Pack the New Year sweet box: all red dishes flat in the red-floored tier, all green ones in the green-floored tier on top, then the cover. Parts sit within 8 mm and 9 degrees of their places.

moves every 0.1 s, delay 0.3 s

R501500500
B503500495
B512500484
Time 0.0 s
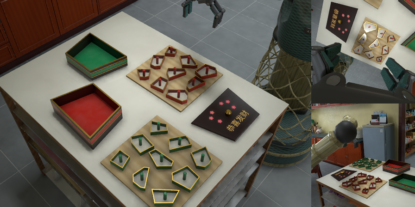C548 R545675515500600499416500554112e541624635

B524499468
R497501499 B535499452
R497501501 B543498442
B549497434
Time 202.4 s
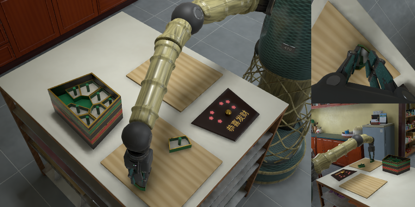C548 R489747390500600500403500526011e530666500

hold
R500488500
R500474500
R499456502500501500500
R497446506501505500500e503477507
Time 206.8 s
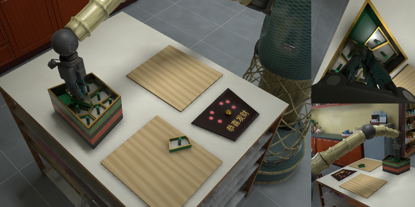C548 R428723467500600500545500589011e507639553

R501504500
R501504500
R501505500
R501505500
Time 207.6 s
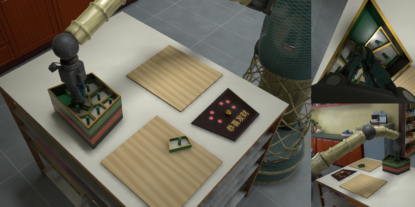C548 R428727467500600500545500589011e507641553

R501502500
hold
hold
R501499500500499500510
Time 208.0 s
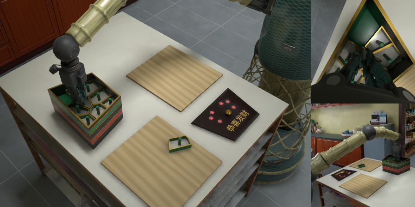C548 R428729467500600500545500589011e506642552

R500499500500499500507
hold
R501500500
R502497500
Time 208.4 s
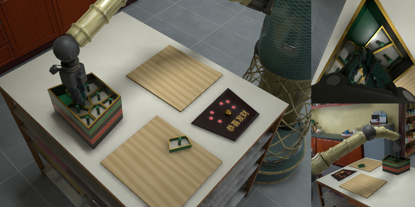C548 R428729467500600500544500590020e506642552

R503487499
R509477497500501500510e503490504
R524474492500502500500
R539478487500504500500
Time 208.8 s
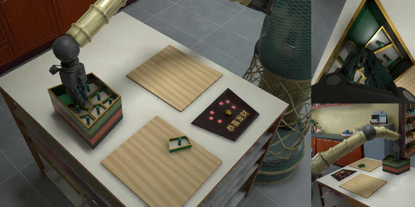C548 R428729467500600500544500590018e506641553

R549485483500506500500
R552492482500509500500e516473501
R552497483500510500500e515476499
R551499483500511499500e517477495
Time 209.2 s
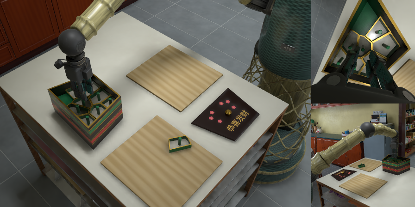C548 R440719463500600500549500587028e512630555

R552499482500511499500e518478492
R553499482500511500500e519479491
R553499483500511500500e521480489
R552499483500511499500e522481487
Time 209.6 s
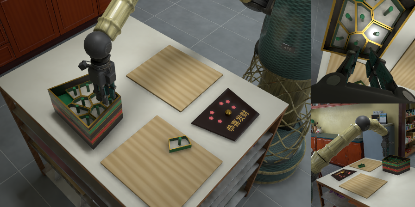C548 R462718455500600500561500579028e519619553

R552499483500511499500e522482486
R551499482500510499500e523483485
R552501482500510500500e525484483
R552503483500511500500e525485482
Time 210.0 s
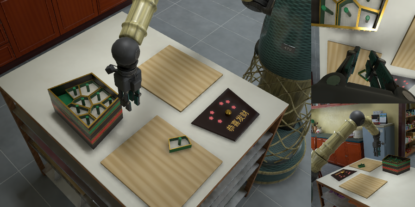C548 R484718448500600500574500568028e529610548

R550509483500511500500e524489479
R546518484500510499500
R538529487500509499500
R529536491500508499500
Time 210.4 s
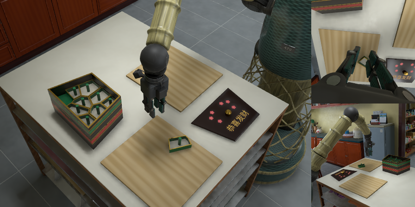C548 R507719440499600500583500555028e540604539

R517536495500505500500e504510480
R508531497499503500500e498511486
R503522499e497509491
R502514500e498506495
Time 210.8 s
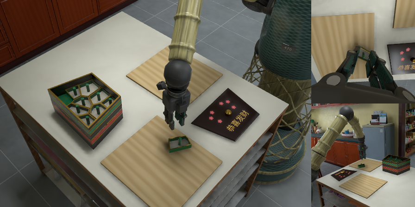C548 R522732435500600501590500544028e546606529

R501506500e498503498
hold
hold
hold
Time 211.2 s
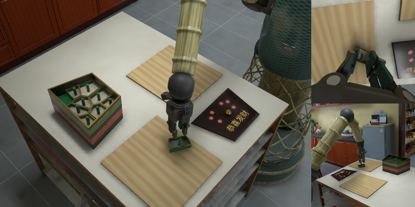C548 R523741435500600500591500542028e545609526

hold
R502507500
R502514499
R502516499
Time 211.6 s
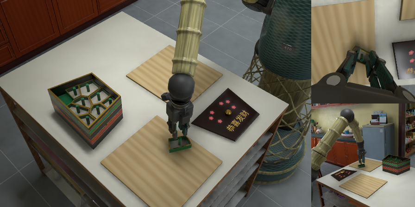C548 R523741435500600500591500542028e545609526

R501512500
R500505501
R500501500
R500500499500500500472
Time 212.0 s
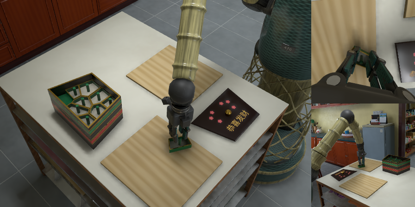C548 R524747435500600500591500542028e545611523

hold
hold
hold
hold
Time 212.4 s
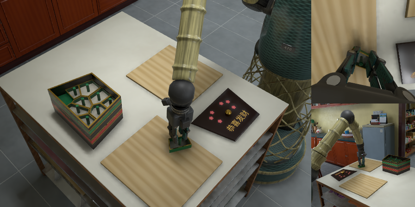C548 R523747435500600500591500542023e545611523

hold
R500489500
R500477500e502490511
R499462501500501500500e503485517
R497453502e505481520
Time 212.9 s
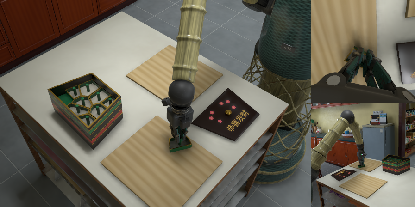C548 R523746434500600500591500542011e545611523

R491449503500504500500e506480522
R484451506501507500500e504483521
R473458510501510500500e500488520
R464467513500513500500e497492517
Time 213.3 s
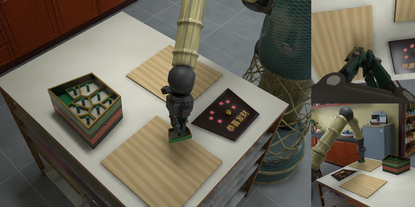C548 R522727435500600499592500540011e547603532

R457479515500515500500e493498514
R453487517500515500500e490503510
R451495518500516500500e487506508
R450499518500516501500e486508506
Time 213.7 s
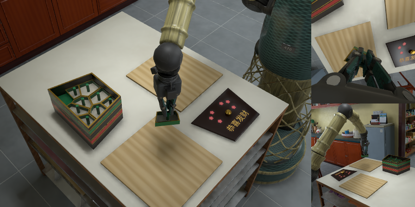C548 R507713441500600500597500522011e546599539

R450500518500515501500e486510504
R451500518500515501500e486511503
R451500518501515501500e485512502
R450500518501515501500e484513502
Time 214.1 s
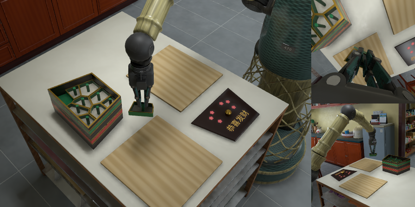C548 R485712449501600499600499499011e540603543

R451499518500516501500e484514501
R451500518500516501500e484516501
R451499518500515501500
R451500517500515501500
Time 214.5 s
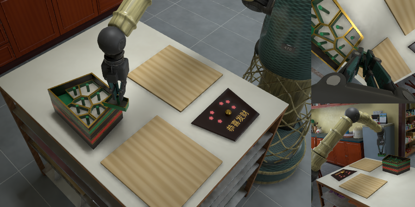C548 R464712456501600500597500476011e532609544

R451500518500515501500
R451500518500515501500e481525499
R453500518500513500500
R455501516500510500500
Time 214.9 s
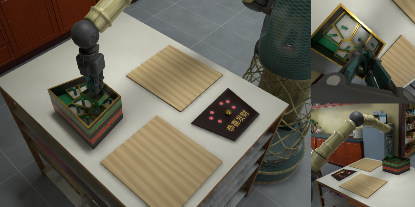C548 R445712463500600500590500457011e527615543

R462503513500507501500
R470504511500504501500
R480504508
R488505505
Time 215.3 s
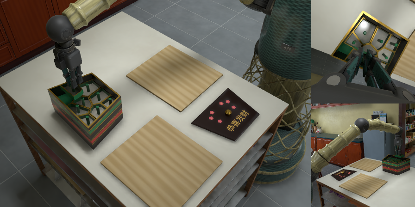C548 R424712471501600500581499442011e518628542

R495504502500500501500
hold
hold
hold
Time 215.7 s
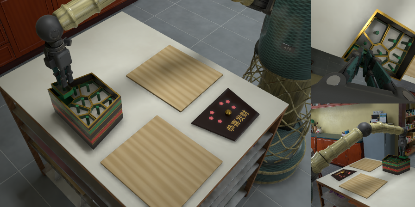C548 R416715474501600500580499440011e514636541

R500503499
R499508498
R498512499
R498514500
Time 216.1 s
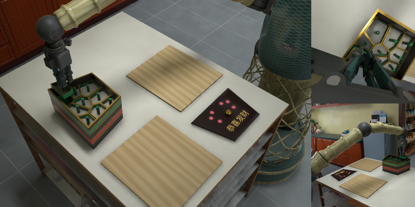C548 R416715474500600500580500440011e514636541

R498514501
R499512500
R500507500
hold
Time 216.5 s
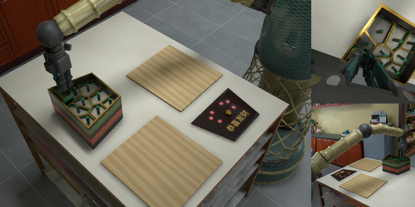C548 R415720474500600500580500440011e513639540

hold
hold
hold
R500500500
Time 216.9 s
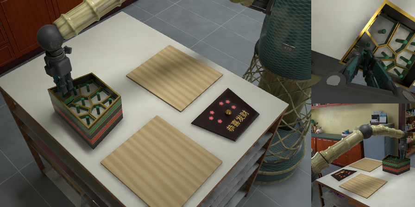C548 R415723474500600500580500440011e512641539

R499500500
R500502500
R501504500
R501506500e497503502
R501505500
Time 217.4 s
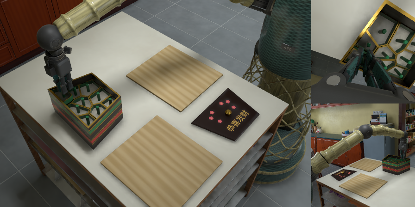C548 R414724474500600500580500440011e512641539

R500505500
R501505500
R501505500
R501504500
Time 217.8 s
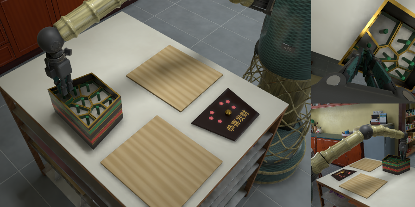C548 R414726474500600500580500440011e511642540

R501504500
R501504500
hold
hold
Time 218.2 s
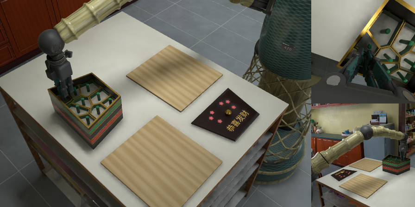C548 R414728474500600500580500440011e511643540

hold
hold
R500499499500500500510
R500499499500500500507
R501499500
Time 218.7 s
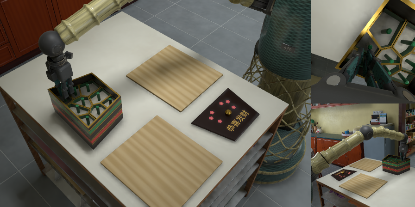C548 R414730474500600500580500440011e511643540

hold
R501497500
R503490500
R507481499500500500534
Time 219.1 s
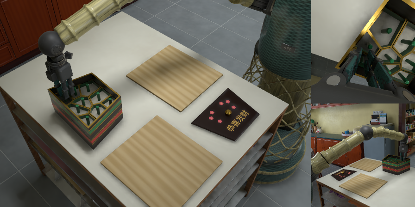C548 R414730474500600500580500440018e511643539

R522478499500499500500
R540481499500497500500
R551487498500493500500
R555492498500490500500e529454506
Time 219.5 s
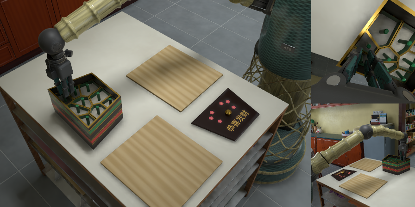C548 R416725474500600500580500440030e513637541

R554497499501486500500e528460506
R553499498501483499500
R552499498500482499500
R551499498500481499500
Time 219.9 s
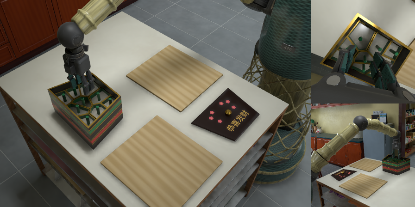C548 R438720473499600499586500450052e525616545

R551499498500481499500e515478514
R551500498501481499500e513480514
R551500499501481499500e514482513
R551500498500482499500e514483511
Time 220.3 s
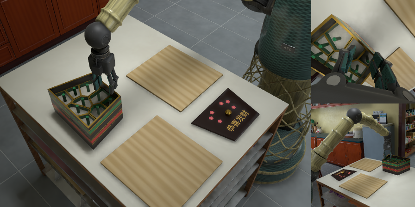C548 R460720472500600500597500475052e533605551

R551499498500482499500e514484511
R551498498500481499500e513485510
R551500498500481499500e512488509
R550500498500482499500e512489509
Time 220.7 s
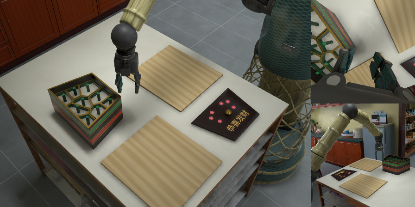C548 R479721472500600500600500499052e538599554

R550500498500481500500e511490508
R551499498500481500500e511490507
R551499498500482499500e510491505
R551499498500482499500e508493505
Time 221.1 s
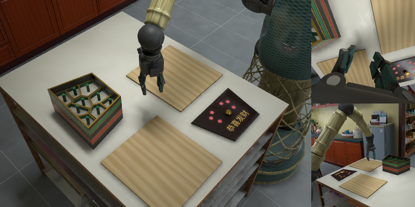C548 R501720471500600500596500527052e544593558

R550500498501481499500e502496507
R550500498500481499500e502497505
R550500498500482499500e506496502
R551500498500482499500e508496499
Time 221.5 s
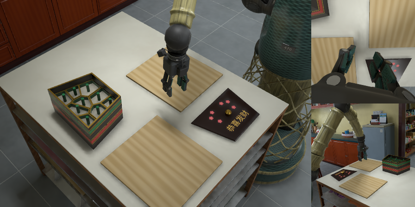C548 R526720470499600500583501556052e550588561

R552501498500481499500e508496497
R551502498500481499500e507497494
R549509498500482499500e506499488
R547518498500483499500e506502481
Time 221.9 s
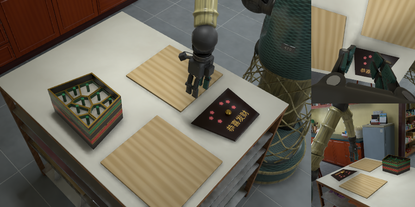C548 R548720469499600500564500577052e554585561

R540529498500486499500e506506473
R531536499500489499500e504510468
R519537499500493499500e502512468
R510534500500496499500e501512472
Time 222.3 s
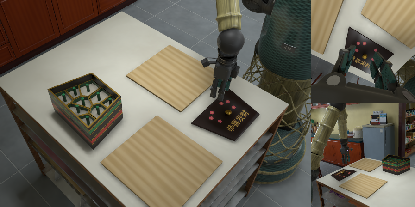C548 R568726469500600500542500591052e558586552

R504525500e500509480
R502517500e501506486
R500508500e500503493
R500502500e500501499
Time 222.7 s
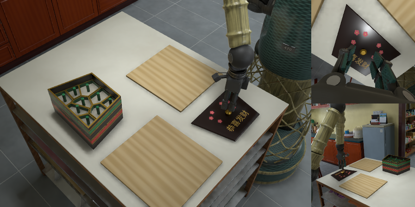C548 R576740468500600500533500594052e559589542

Re500500501
hold
R500500500
R502505500
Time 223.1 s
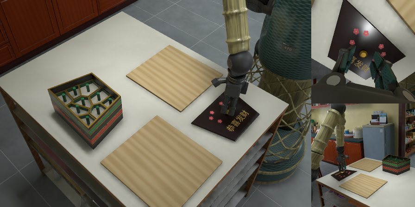C548 R576744468501600500533500594052e559591539

R503511501
R503516501e503506486
R502518501e502507485
R500515501e501506488
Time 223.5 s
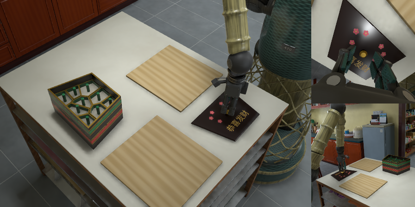C548 R576746469501600500533500594052e560592536

R500510500e501504491
Re501502495
R500501500
hold
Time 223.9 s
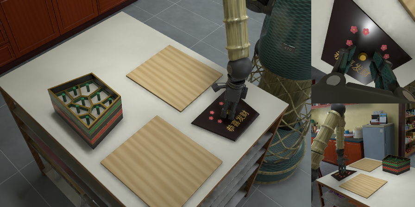C548 R577752469501600500533500594052e560594531

R500500500500499501460
R501500500500499501460
R501500500500500500460
R500500500500500500464
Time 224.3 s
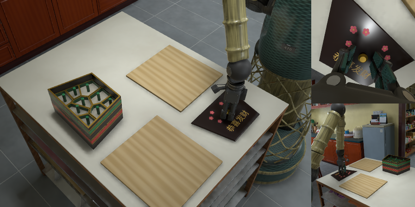C548 R577753469501600500533500594052e561594531

R499500500500500500500
hold
hold
hold
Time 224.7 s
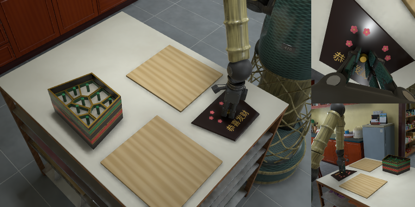C548 R577753469500600500532500595023e561594530

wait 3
R500500500
hold
hold
R500489500
R500475500e494491523
R499459500e491486536
R497449500500499500500e491484543
R492445499500496499500e488487546
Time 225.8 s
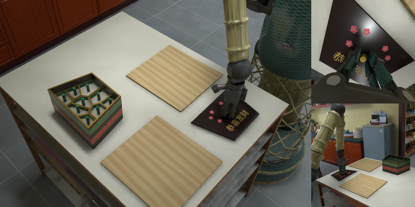C548 R577752469500600500533500595023e561593532

R485447498500492499500e483492546
R474452497500488500500e476500542
R465459497500486500500e472507538
R456471496500484500500e468514530
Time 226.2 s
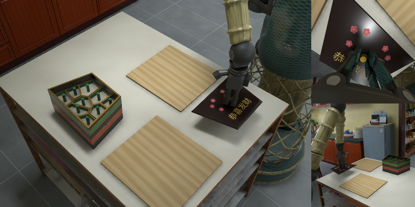C548 R575732469500600500530500595023e557587549

R449482495500483500500e466519523
R445492495500482500500e466523516
R444498495500482500500e467525512
R444500495500482501500e469525510
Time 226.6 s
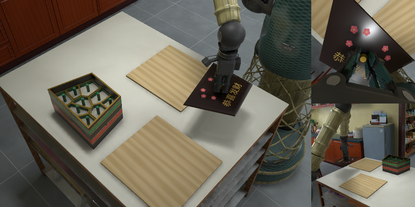C548 R558714467500600500506500600023e541592568

R444500495500482501500e472525509
R444500495500483501500e474525507
R444501495500483501500e476525506
R444501495500482500500
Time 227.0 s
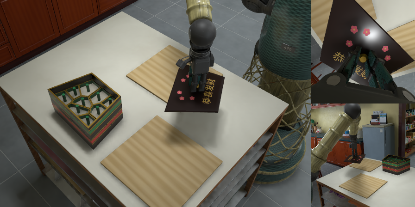C548 R534712465501600500479500598023e528603573

R444500495500482500500
R444499495499482501500e482523500
R445500495499482501500e482524499
R445500495500482501500e484524496
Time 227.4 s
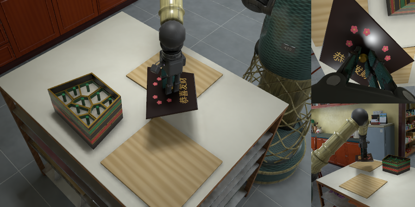C548 R513713464501600501457500590023e520612575

R444500494500483501500
R445500494499483501500
R445500495499482501500
R445500495500482501500e489524485
